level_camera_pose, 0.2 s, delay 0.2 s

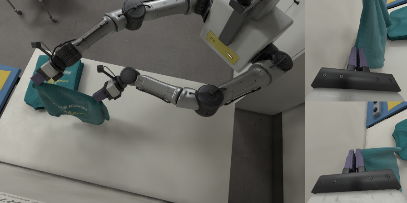R -442 710 343, -81 38 -44, -7 68 73, 5. L -212 781 297, -84 35 -40, -6 68 73, 5. Base. Camera 1138, 3 94 34, 100 -3 0
R390678336419538456493568573005 L447695324416535460494568573005 B500500500

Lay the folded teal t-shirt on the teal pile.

R388678335418534453489571570004 L445697325416531456490571570000
